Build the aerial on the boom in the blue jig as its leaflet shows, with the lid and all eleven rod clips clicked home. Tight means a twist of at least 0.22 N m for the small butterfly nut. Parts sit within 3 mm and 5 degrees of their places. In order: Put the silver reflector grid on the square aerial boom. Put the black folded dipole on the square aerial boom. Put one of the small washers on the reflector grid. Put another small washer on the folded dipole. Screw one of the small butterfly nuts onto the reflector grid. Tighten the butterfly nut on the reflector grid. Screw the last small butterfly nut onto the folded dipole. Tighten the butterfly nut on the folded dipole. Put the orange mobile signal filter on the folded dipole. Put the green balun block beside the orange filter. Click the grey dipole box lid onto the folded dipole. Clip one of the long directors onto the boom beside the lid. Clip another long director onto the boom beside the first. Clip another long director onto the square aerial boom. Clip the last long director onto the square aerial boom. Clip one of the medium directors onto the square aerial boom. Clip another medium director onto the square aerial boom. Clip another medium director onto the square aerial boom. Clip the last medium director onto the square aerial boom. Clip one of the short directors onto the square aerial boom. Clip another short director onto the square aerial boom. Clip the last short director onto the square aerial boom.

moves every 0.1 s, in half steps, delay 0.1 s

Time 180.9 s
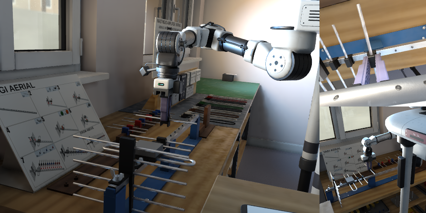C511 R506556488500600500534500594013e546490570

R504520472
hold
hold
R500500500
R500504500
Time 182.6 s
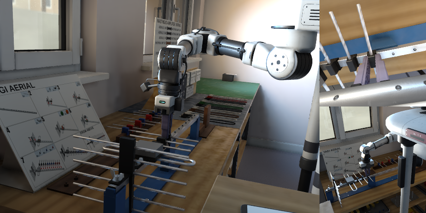C511 R507567483499600500534500594013e539495566

hold
hold
R500506500500500500500
hold
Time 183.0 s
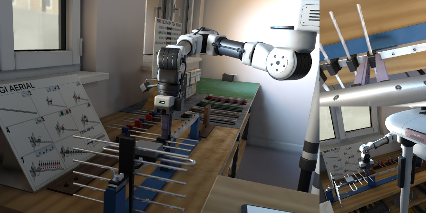C511 R507567483500600500534500594020e539495566

R501498502
hold
hold
hold
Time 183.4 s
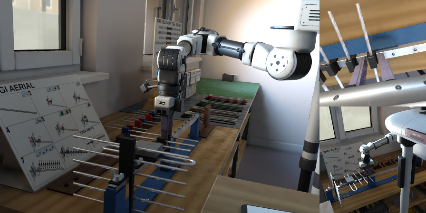C511 R507567483500600500534500594026e539495566

R500482500
R498464501
R497454512
R498454530500500500503
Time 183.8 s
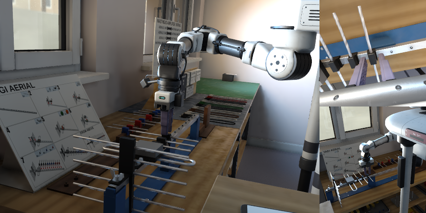C511 R507562483500600500534500594026e540493566

R495458562
R492464592
R491476613
R490486621e591512553
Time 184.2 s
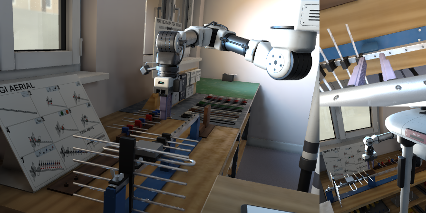C511 R505554498500600500534500594029e550489573

R489494624e587516544
R491500626
R491504626
R491506626500500500500
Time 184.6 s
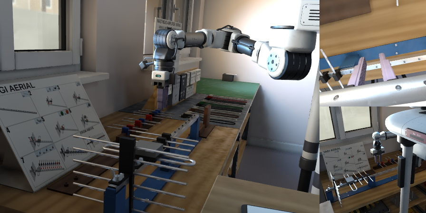C511 R503553524500600500534500594029e569491583

R489510624
R489512624
R489514624
R491516626
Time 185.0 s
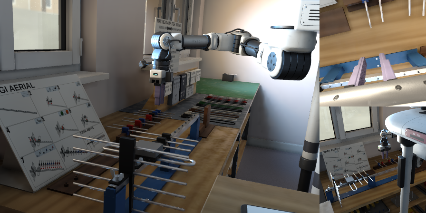C511 R501555550500600499534500594029e582494587

R491518626
R489518624501500502500
R489520624
R489522624
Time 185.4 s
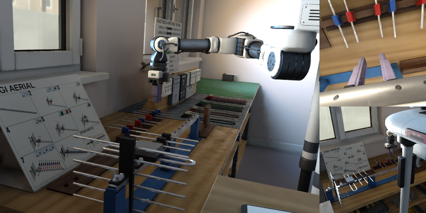C511 R499559577500600499534500594029e588497588

R488526623
R488528623
R487530621
R489534620
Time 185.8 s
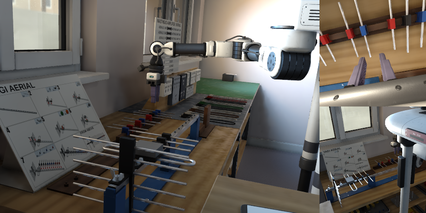C511 R497564603500600499534501594029e586501588

R488540613
R488542603
R490544576
R494540548
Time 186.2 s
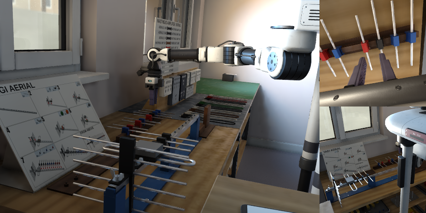C511 R495572625500600499534501594029e577506587

R496524521
R496508505
hold
hold
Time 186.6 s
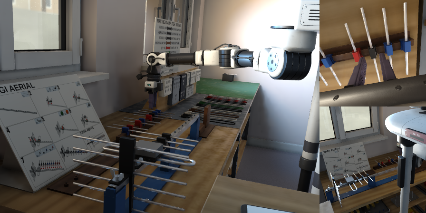C511 R495577629500600500534500594029e572509585

R500522500
R500542500
R499550498
R499540498
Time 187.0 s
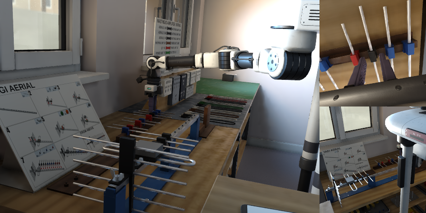C511 R495582629500600500534500594029e572512585

R502522499
R500508500
hold
hold
R500500500500500500471
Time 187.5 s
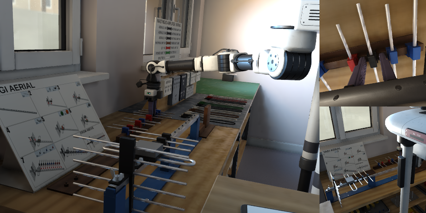C511 R495586629500600500534500594029e572514585

hold
hold
hold
hold
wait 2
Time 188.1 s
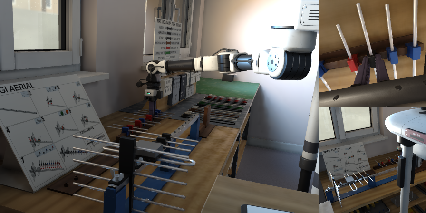C511 R495586629500600500534500594013e572514585

hold
R500488500
R500474497
R501458489
R503450475
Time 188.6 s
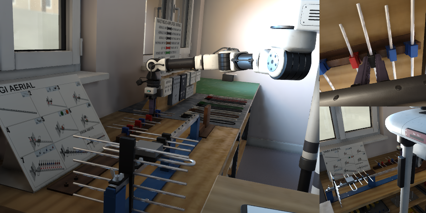C511 R495583629500600500534500594013e572513585

R507442447e541470511
R508440415e554472514
R512444395
R515452382
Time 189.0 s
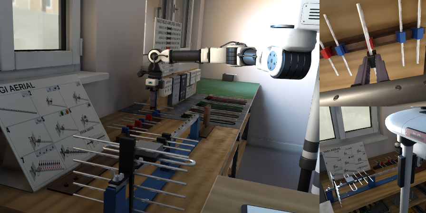C511 R496571616500600501534499594013e580507587

R515458375
R515464372
R514468373
R514472373
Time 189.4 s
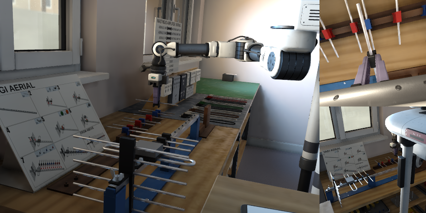C511 R499562590500600501534499594013e589501589

R515476372
R514478371
R513480369
R513482369
